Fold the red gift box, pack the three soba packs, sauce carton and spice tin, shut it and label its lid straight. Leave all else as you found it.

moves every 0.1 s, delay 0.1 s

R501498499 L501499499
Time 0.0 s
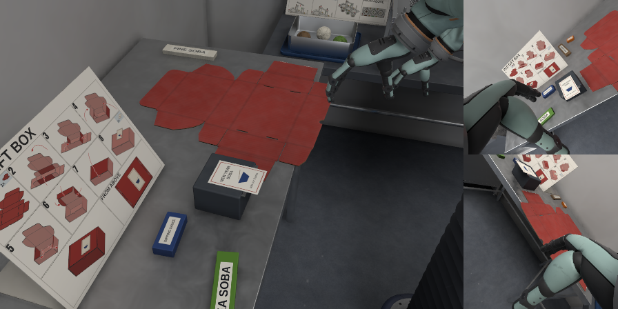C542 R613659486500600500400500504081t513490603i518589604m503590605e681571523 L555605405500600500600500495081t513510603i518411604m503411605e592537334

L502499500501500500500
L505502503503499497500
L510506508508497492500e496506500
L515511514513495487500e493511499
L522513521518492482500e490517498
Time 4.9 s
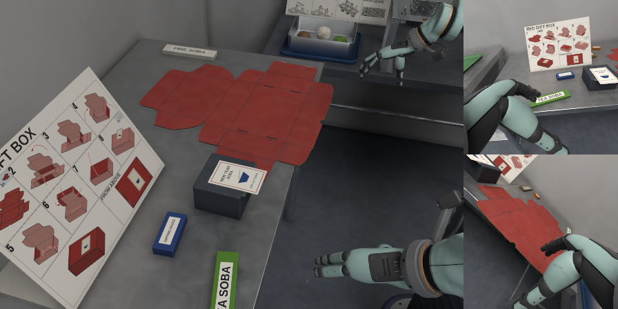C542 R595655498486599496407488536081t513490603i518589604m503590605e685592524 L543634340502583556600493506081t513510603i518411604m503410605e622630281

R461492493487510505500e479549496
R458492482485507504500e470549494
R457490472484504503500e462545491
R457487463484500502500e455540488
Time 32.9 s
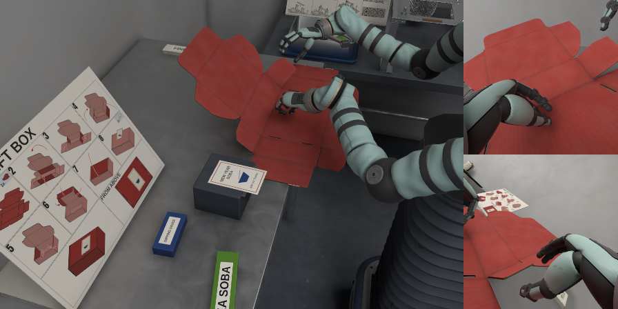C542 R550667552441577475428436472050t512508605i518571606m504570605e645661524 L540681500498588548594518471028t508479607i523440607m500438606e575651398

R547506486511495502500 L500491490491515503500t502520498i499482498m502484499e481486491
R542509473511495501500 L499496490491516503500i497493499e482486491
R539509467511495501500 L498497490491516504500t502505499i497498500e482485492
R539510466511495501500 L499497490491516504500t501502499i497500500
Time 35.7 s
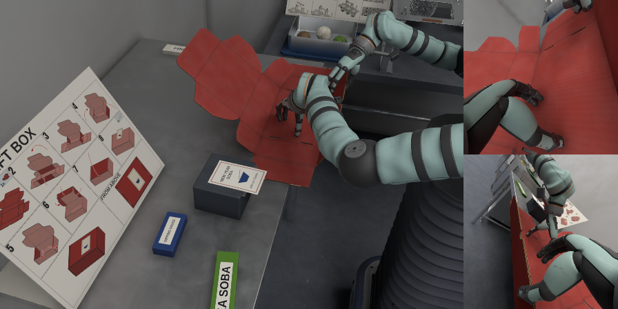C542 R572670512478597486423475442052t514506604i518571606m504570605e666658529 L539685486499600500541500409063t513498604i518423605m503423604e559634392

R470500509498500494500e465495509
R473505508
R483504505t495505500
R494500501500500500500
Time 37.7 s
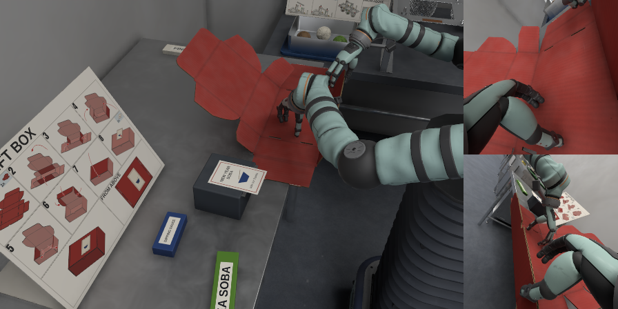C542 R578672523481597485423475441050t513508605i518571606m504570605e671655532 L539685486500600500540500408056t512496605i517428605m503428605e559634392

R493501529501496500500 Lt501495500i500500501
R480497518500494500500 Lt501496500i500499501m500497501
R473497507500492500500 Lt501497500i500498500
R470498499501490499500 Lt501498500m500498500
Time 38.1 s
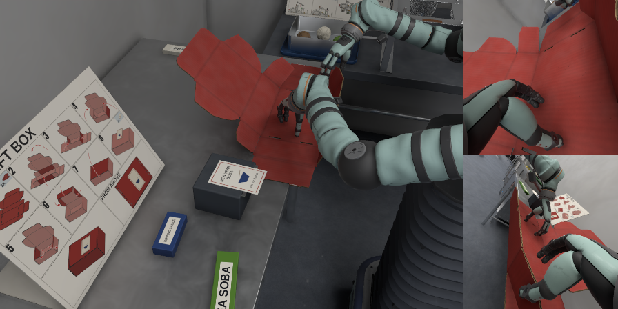C542 R572672532482597483429475434052t514506605i518571606m504570605e662652537 L540685486500600501540501408057t512496605i517428606m503426605e559635392

R471499491501488499500 Lt501499500i501497500
R474500484500487500500t499502500 Lt501499500m500497500
R479501478500487501500e470501495 Lt501499500
R484500474500488500500t499503500e476502493
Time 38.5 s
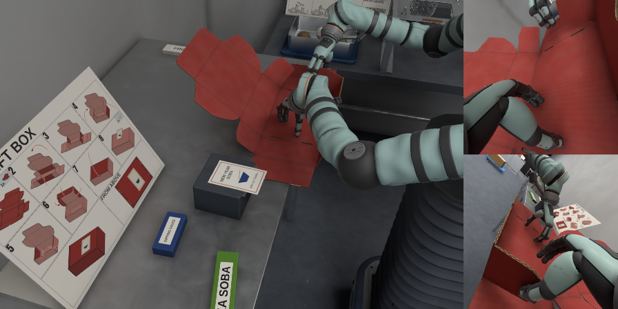C542 R561673526486597480443476422052t513506605i518571606m504570605e646650537 L539685486500600501540501408058t512497604i517428605m503425605e559635392

R491500472500492500500 Lt501499500i500496500
R496500472500496500500t499503499
R499499481500498500500
R500499495
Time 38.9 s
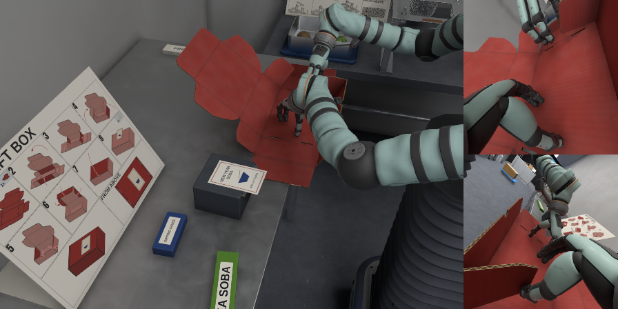C542 R559673515488597480450476417050t512508604i518571606m504570605e643651535 L539685486500600501540501408059t512497604i517428605m503424605e559635392

R502497513 Lt501500500
R506494527
R511489531t501501501
R515484530500501500500t501500501
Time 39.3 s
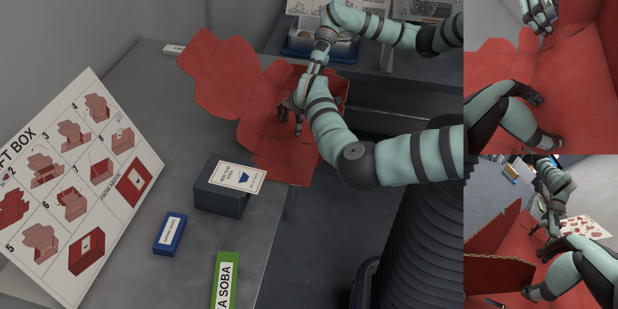C542 R561670524488597479450476417049t512509604i518571606m504570605e645648539 L539685486500600501540501408059t512497604i517428605m503424605e559635391

R515485531500504500500t501499501
R511490531500507500500e511493507
R506495521
R502498507
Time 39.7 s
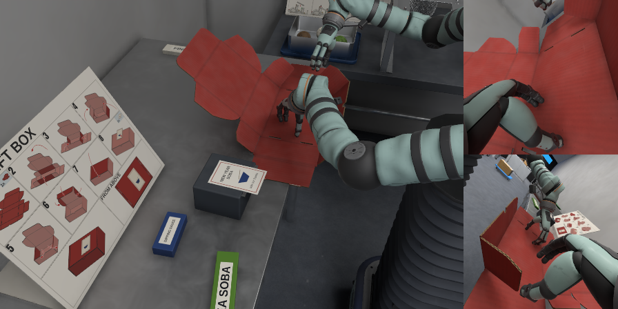C542 R566666536486597480444475421050t512508605i518571606m504570605e649644543 L539685486500600501540501408059t512497604i517428605m503424605e559635391

hold
hold
R512494503501507504500
R524489507502514508500
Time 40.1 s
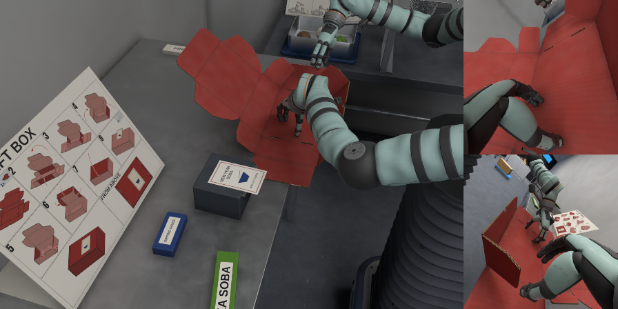C542 R568665537483597481441475423050t513508605i518571606m504570605e653645543 L539685486500600501540501408059t512498604i517428605m503425605e559634392

R529490509502516509500
R527495509501515510500
R520505510501514511500
R515516510501514512500e523529465
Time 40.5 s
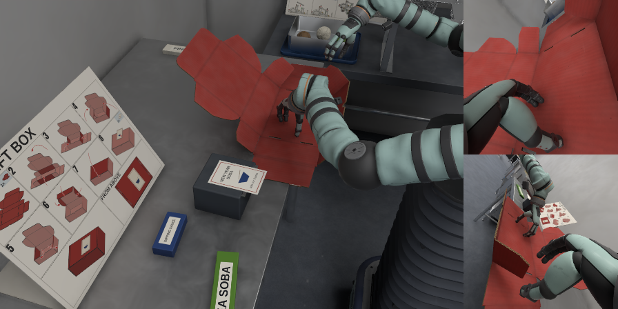C542 R579663542464593490430466437050t513508605i518571606m504570605e671652535 L539685486500600501540501408059t512497604i517428605m503424605e559635392

R513522511500514512500e517530459
R512523511500513512500e513526458
R511525510501513511500e508523458
R510527508501512510500e503521459
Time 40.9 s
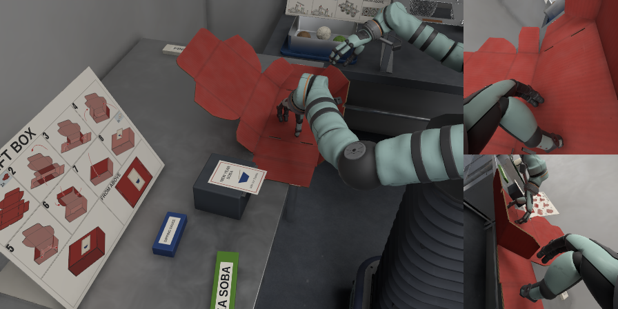C542 R584673547447585499426453452050t513508605i518571606m504570605e677664517 L539685486500600501540501408059t512497604i517428605m503424605e559635392

R505527505501508508500
R499526502501504506500
R493523502501502504500
R488517504500502503500
